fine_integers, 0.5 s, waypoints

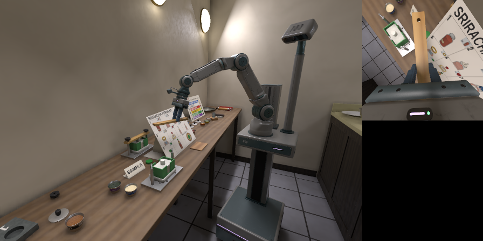R 552 -372 252, 31 -11 -94, -36 -93 -1, 31. Base. Camera 1310 233 516, -77 -58 -27, -60 80 -1
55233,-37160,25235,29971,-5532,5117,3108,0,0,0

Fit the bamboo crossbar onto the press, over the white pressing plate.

70113,-38280,16023,31174,2288,5393,1778,-24,0,-2
